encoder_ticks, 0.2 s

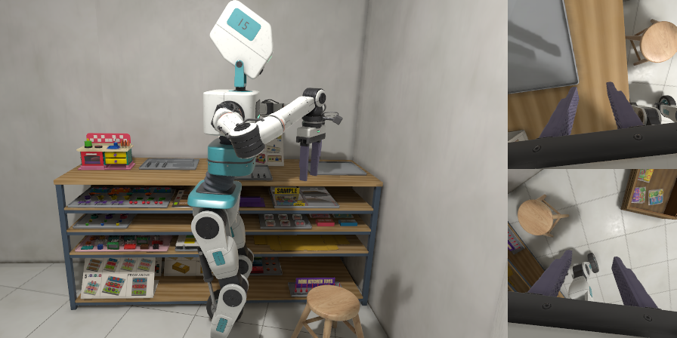R joints 71 72 -50 123 -83 111 -101, 351 -328 240, 0 0 -100, -48 -88 0, 70. L joints 67 73 -63 87 -97 94 19, 451 495 143, 1 1 -100, 14 -99 -1, 50. Torso joints 387. Base. Camera 264 -1511 565, -8 96 -26, 100 9 2
2851,2865,1483,3449,1106,3316,904,70,2816,2881,1329,3032,939,3121,2269,50,387,0,0,2048

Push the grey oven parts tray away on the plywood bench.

2852,2865,1483,3449,1106,3316,904,70,2821,2881,1332,3034,945,3132,2272,50,387,0,0,2048
